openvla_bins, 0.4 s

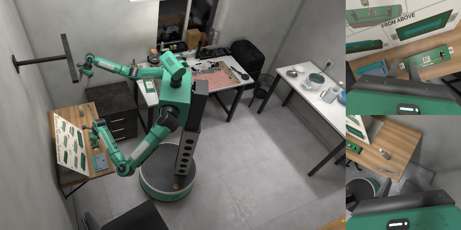R -732 -270 2058, -36 86 35, -84 -47 27, 70. L -591 205 1853, -41 68 61, 9 -63 77, 28. Base. Camera 2459, 11 -65 -75

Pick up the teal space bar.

128 128 128 128 128 128 161 134 150 111 115 177 151 64 128 128 128
